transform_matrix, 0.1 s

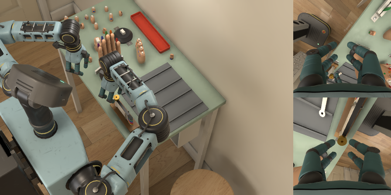R 366 170 868, -3 8 -100, -92 -39 0, 31, tips 18 -24 131, 19 24 131, -19 23 131, -19 -23 131. L 319 335 900, 0 0 -100, 84 54 0, 23, tips 19 20 131, 19 -20 131, -19 -20 131, -19 19 131. Base. Camera -35 -615 2227, 31 43 -85, 80 -59 -1
right matrix: 0.387 -0.922 -0.029 0.366 -0.919 -0.388 0.075 0.170 -0.081 -0.002 -0.997 0.868; gripper: 0.031; thumb: 0.018 -0.024 0.131; index: 0.019 0.024 0.131; middle: -0.019 0.023 0.131; ring: -0.019 -0.023 0.131
left matrix: -0.543 0.839 0.005 0.319 0.839 0.543 -0.001 0.335 -0.003 0.003 -1.000 0.900; gripper: 0.023; thumb: 0.019 0.020 0.131; index: 0.019 -0.020 0.131; middle: -0.019 -0.020 0.131; ring: -0.019 0.019 0.131
base: 0.000 0.000 0.000

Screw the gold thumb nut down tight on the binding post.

right matrix: 0.819 -0.569 -0.074 0.358 -0.568 -0.822 0.043 0.163 -0.085 0.007 -0.996 0.864; middle: -0.019 0.022 0.131
left matrix: -0.543 0.839 0.004 0.319 0.839 0.543 -0.001 0.335 -0.003 0.003 -1.000 0.900; middle: -0.019 -0.019 0.131
